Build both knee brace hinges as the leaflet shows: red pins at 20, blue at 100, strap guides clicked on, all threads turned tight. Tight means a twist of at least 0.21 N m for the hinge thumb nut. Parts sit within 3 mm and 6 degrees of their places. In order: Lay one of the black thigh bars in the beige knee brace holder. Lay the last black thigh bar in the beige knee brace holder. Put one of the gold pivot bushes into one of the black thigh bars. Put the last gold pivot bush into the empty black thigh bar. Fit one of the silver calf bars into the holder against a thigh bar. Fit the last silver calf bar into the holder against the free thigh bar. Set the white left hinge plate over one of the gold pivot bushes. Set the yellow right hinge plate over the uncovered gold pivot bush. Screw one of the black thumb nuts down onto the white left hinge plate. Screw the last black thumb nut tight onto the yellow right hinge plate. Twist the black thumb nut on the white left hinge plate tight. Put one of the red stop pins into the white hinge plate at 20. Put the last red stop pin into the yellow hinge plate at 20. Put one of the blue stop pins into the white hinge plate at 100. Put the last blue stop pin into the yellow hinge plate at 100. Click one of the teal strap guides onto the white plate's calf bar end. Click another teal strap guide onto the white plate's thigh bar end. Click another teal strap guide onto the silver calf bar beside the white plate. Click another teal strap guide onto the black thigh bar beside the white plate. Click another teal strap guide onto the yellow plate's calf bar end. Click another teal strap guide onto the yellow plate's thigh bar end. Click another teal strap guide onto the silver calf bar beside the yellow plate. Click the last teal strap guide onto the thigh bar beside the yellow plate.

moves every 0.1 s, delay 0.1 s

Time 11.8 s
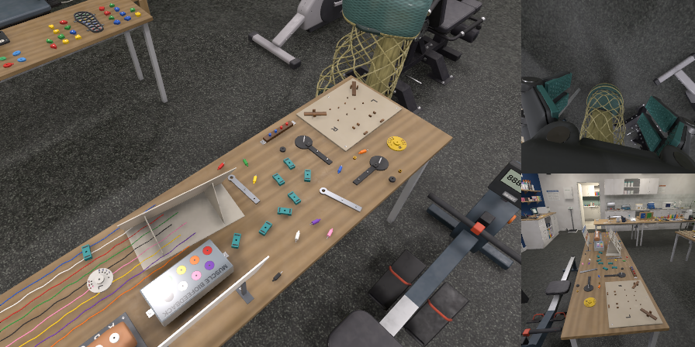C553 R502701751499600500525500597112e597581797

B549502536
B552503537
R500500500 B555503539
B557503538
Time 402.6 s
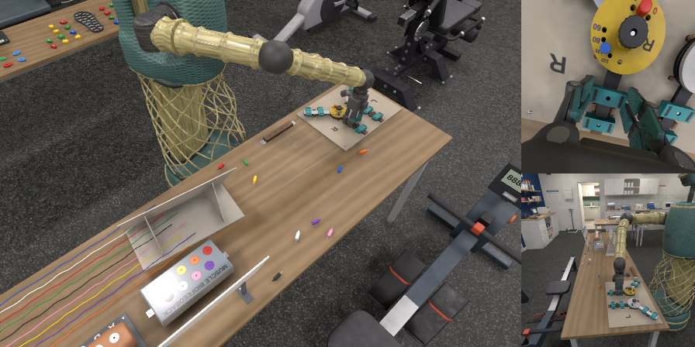C553 R610800557500600500577500564055e514684514

R500513500
R500515500
R500509500
R500503501
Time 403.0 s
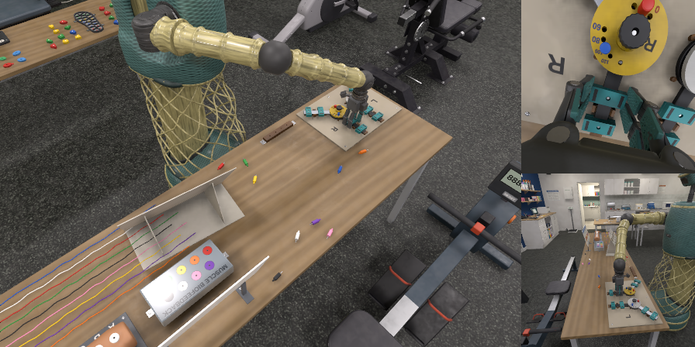C553 R610800557500600500577500564055e514685515

R500500501
R500498501e499502497
Re499501498
R500498501
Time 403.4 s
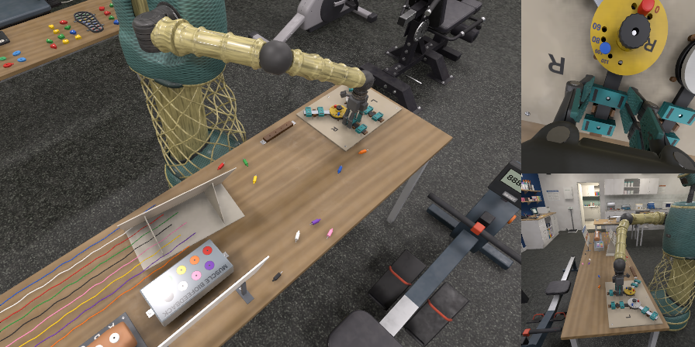C553 R610800557500600500577500564055e514684514

R500498500
hold
hold
hold
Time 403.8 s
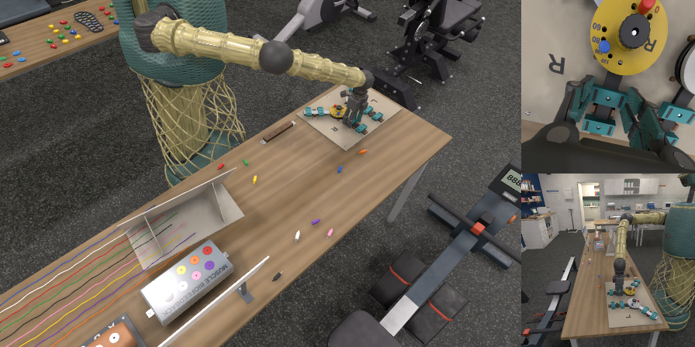C553 R610800557500600500577500564055e514684514

hold
hold
hold
hold
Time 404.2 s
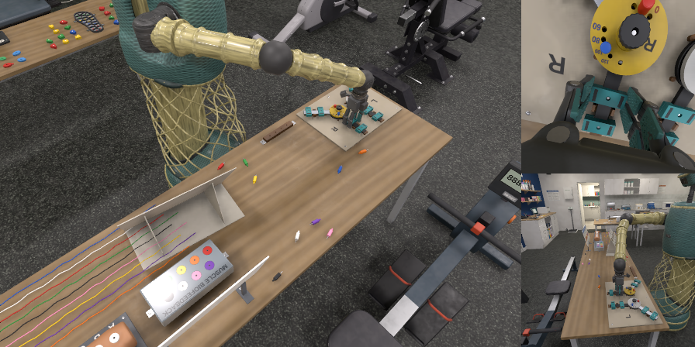C553 R610800557500600500577500564055e514684514

hold
R500501500
R500502500
R500502500
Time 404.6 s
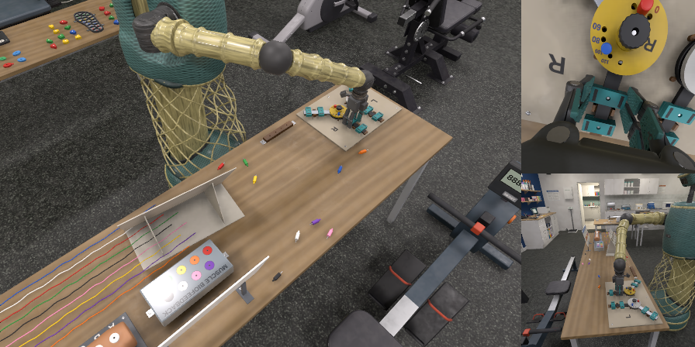C553 R610800557500600500577500564055e514684514

R500501500500500500513
hold
hold
hold
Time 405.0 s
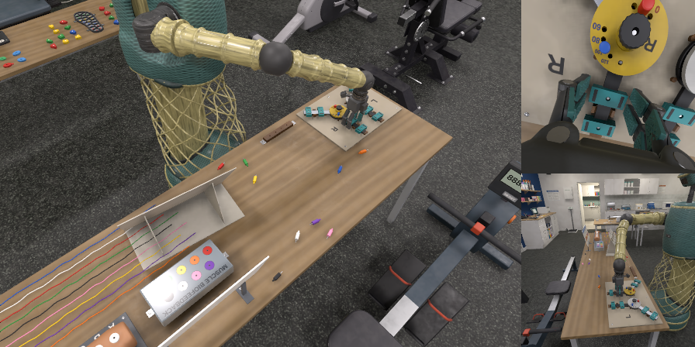C553 R610800557499600500577500564068e514685514

R500499500
R500494500
R500487500
R500474500
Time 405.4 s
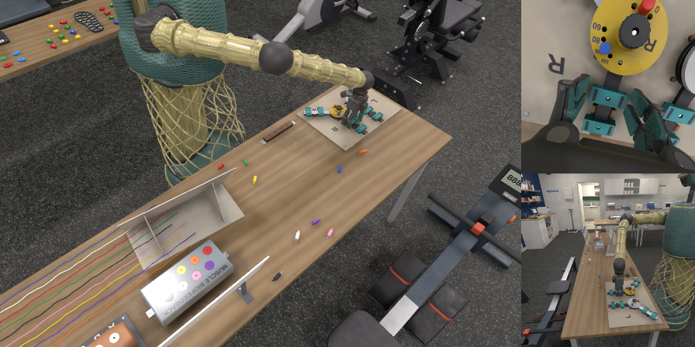C553 R610799557500600500577500564068e514684514

R499462501e495476495
R500450500e492470493
R500442500e491466494
R502439501e491466497
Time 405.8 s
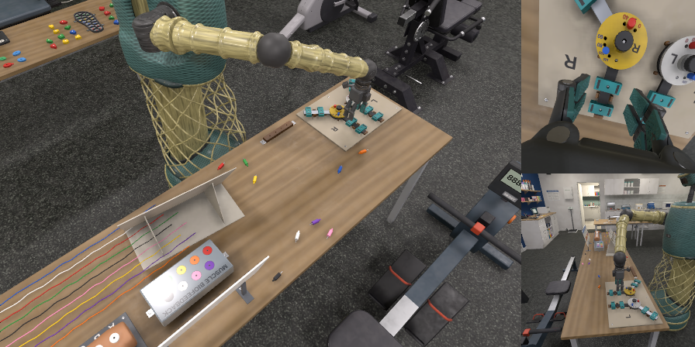C553 R610784557500600500577500564068e511674512

R506439502500500500522e494469502
R515443503e499477510
R524448505e505487518
R530460507e511497525
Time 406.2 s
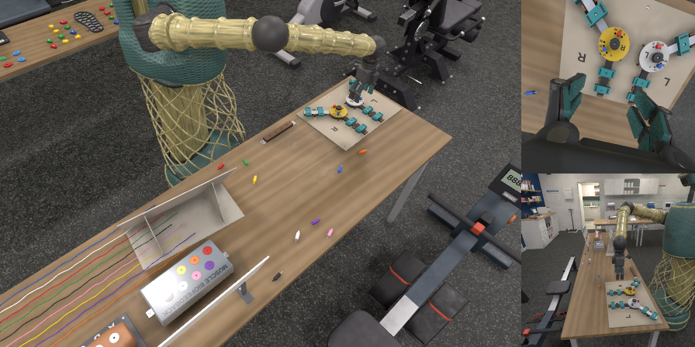C553 R613757558501600500577500564089e509660513

R530471507e513504527
R523483506
R515491503
R507496501
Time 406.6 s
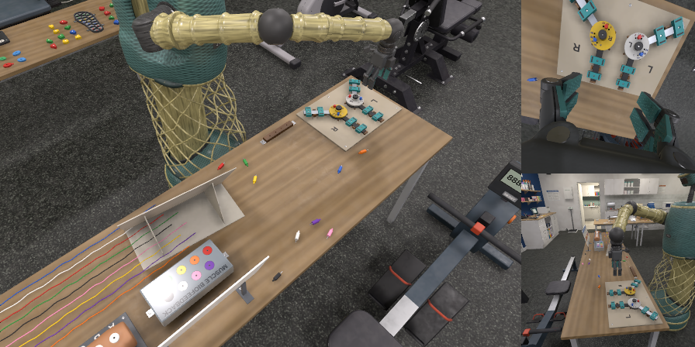C553 R625743560500600500577500564090e513661523

hold
R500501502
hold
hold
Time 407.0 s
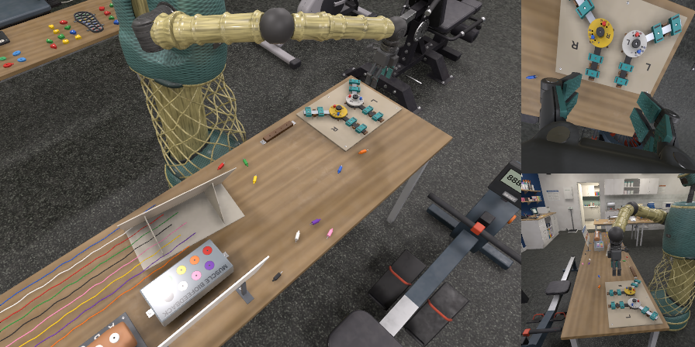C553 R627742561500600500577500564090e514661525

hold
hold
R499500499
hold
hold
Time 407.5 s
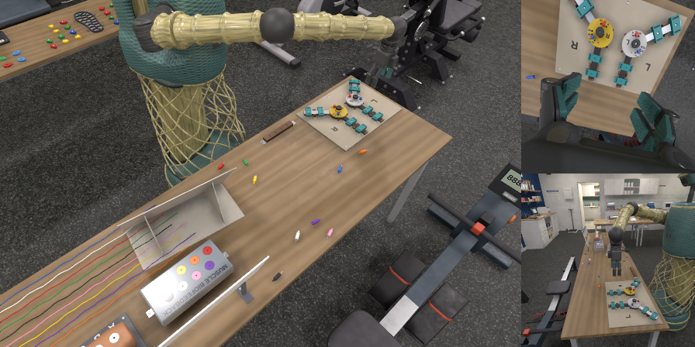C553 R627742561500600500577500564090e514661525

hold
hold
hold
hold
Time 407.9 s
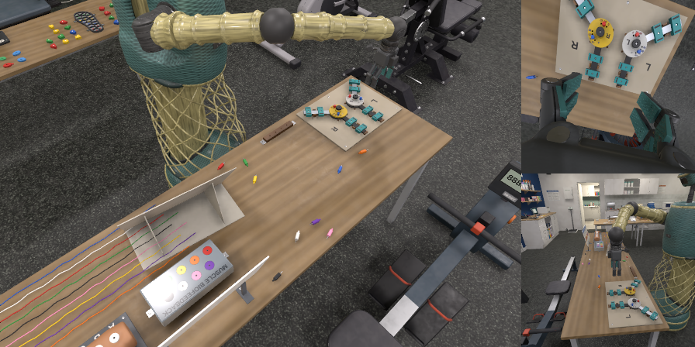C553 R627742561500600500577500564090e514661525

R500499500
hold
hold
hold
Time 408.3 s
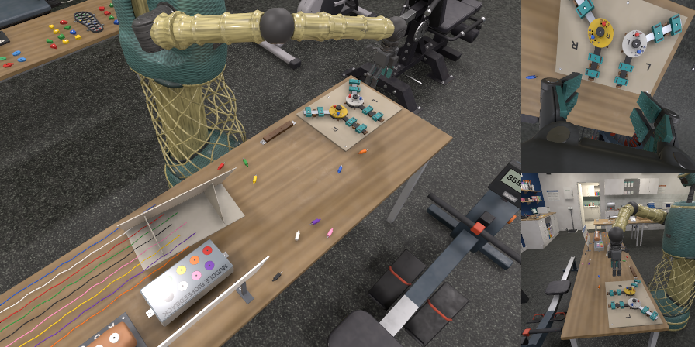C553 R627742561500600500577500564090e514661525

done
